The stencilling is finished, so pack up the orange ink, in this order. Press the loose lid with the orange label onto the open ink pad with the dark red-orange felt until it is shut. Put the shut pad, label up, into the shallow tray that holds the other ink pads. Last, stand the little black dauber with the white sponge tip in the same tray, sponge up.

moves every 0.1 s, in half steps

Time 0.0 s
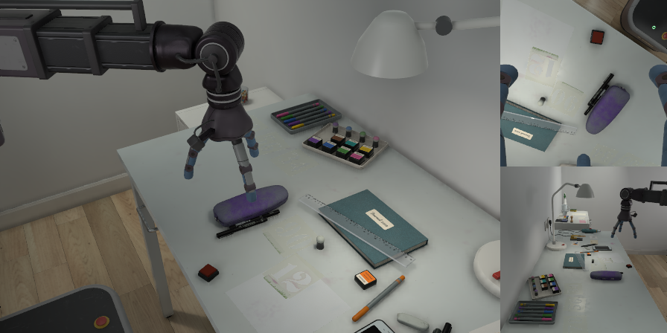C535 R481636445500600500454500589142t500418647i571541647m429541647e457574450

hold
R500504500
R500512500e500512500
R500526500e500526500
R500542500e500540500
R500556500e500550500
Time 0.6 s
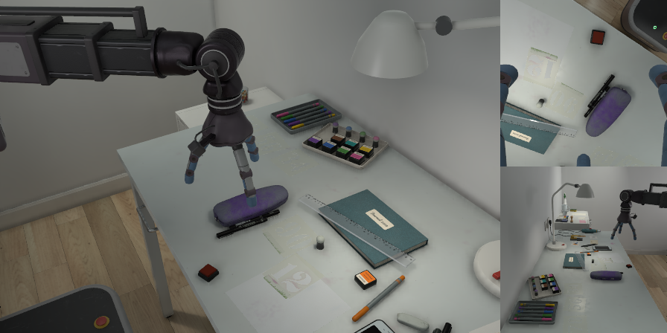C535 R481639446500600500454500589142t500418647i571541647m429541647e457578451

R500566500e500554500
R500568500e500554500
R500568500e500554500
R500566500e500554500
R500568500e500554500
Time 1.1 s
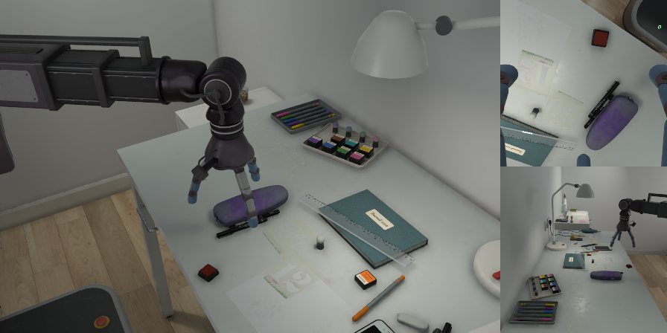C535 R481651446500600500454500589142t500418647i571541647m429541647e457591450

R500566500e500554500
R500566500e500554500
R500566500e500554500
R500566500e500554500
R500566500e500554500
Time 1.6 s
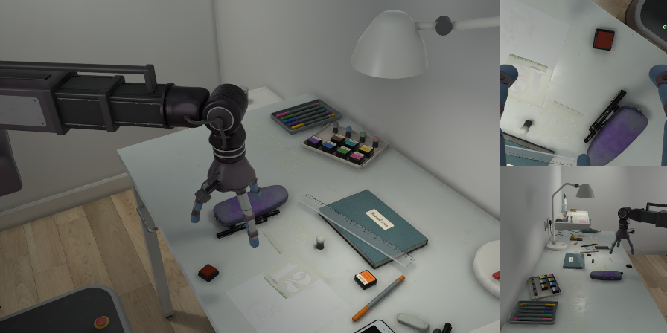C535 R481665445500600500454500589142t500418647i571541647m429541647e457603450

R500564500e500554500
R500558500e500554500
R500548500e500548500
R500530500e500530500
hold
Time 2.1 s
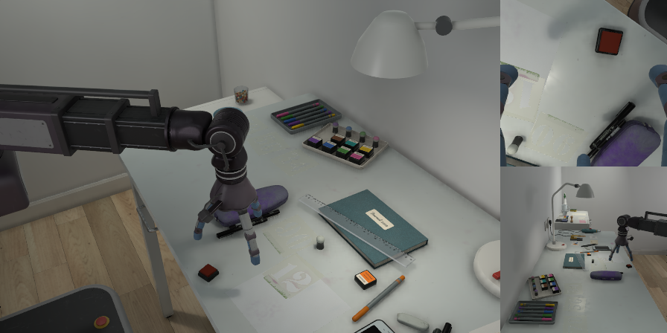C535 R481676445500600500454500589142t500418647i571541647m429541647e457614450

hold
hold
Rt500502500i495497501m505497501
Rt500509503i480489506m520489506
Rt500509503i478488506m522488506
Rt500509502i478487504m522487504
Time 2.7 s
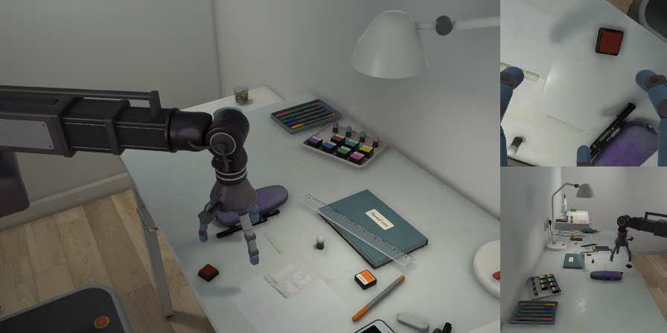C535 R481676445500600500454500589120t500425649i556533651m444533651e457614450

Rt500506500i478487501m522487501
Rt500505500i478487499m522487499
Rt500507500i479488497m521488497
Rt500509500i483490496m517490496
Rt500511499i487492495m513492495
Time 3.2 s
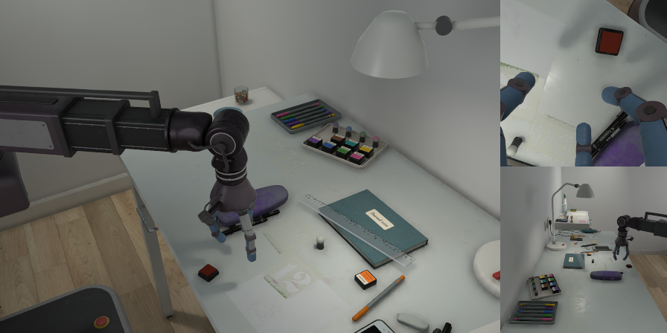C535 R481676445500600500454500589064t500437649i524514650m476514650e457614450

Rt500512498
Rt500511498
Rt500507498
hold
R504500499
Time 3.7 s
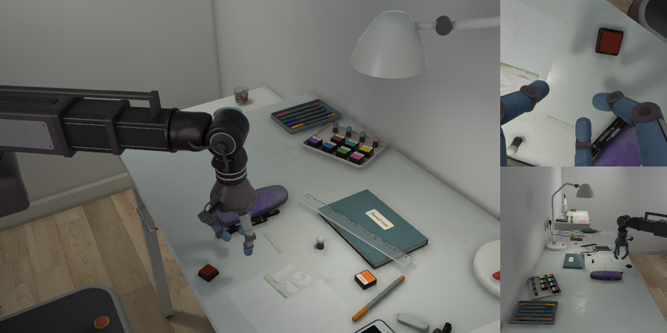C535 R481676445500600500454500589043t500451647i517510647m483510647e457614450

R525500494
R553500487
R588500480
R608500477
R619500475
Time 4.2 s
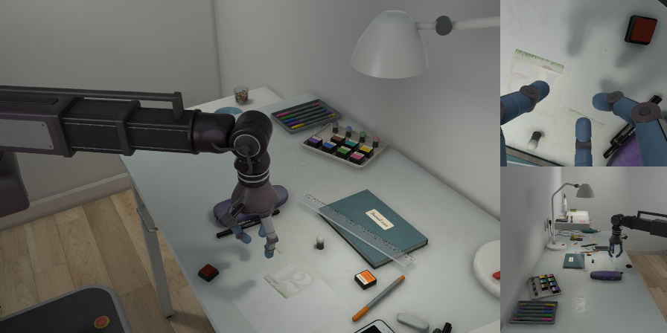C535 R494676443500600500454500589043t500451647i517510647m483510647e470614448

R622500473
R623500472
R623500472
R623500472
R622500473
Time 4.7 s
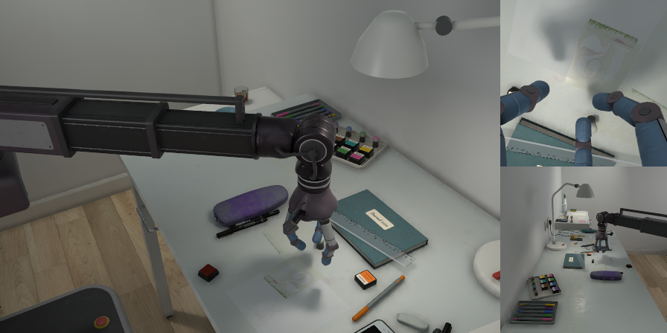C535 R522676436500600500454500589043t500451647i517510647m483510647e498614441

R612500476
R598500480
R576500484
R555500488
R531500492
